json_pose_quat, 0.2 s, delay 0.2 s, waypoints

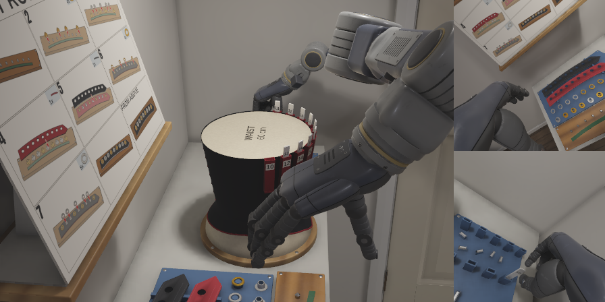R 552 -482 108, 8 0 -100, 99 -14 8, 6, tips 15 32 124, 15 62 126, 7 43 74, -10 40 66, -22 39 60. L 430 392 363, 0 0 -100, -100 0 0, 96, tips 15 12 123, 21 -106 124, 4 -106 125, -13 -107 122, -28 -104 102. Base. Camera 445 861 728, 14 -87 -46, -99 -14 -5
{"right": {"position": [0.552, -0.482, 0.108], "rotation": [0.029, 0.753, 0.657, 0.030], "gripper": 0.006, "thumb": [0.015, 0.032, 0.124], "index": [0.015, 0.062, 0.126], "middle": [0.007, 0.043, 0.074], "ring": [-0.010, 0.040, 0.066], "little": [-0.022, 0.039, 0.060]}, "left": {"position": [0.430, 0.392, 0.363], "rotation": [0.000, 0.707, -0.707, -0.001], "gripper": 0.096, "thumb": [0.015, 0.012, 0.123], "index": [0.021, -0.106, 0.124], "middle": [0.004, -0.106, 0.125], "ring": [-0.013, -0.107, 0.122], "little": [-0.028, -0.104, 0.102]}, "base": [0.000, 0.000, 0.000]}

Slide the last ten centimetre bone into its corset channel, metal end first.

{"right": {"position": [0.554, -0.478, 0.095], "rotation": [0.029, 0.753, 0.657, 0.034], "gripper": 0.000, "thumb": [0.015, 0.040, 0.124], "index": [0.017, 0.051, 0.125], "little": [-0.021, 0.039, 0.060]}, "left": {"position": [0.430, 0.393, 0.363]}, "base": [0.001, 0.000, 0.001]}
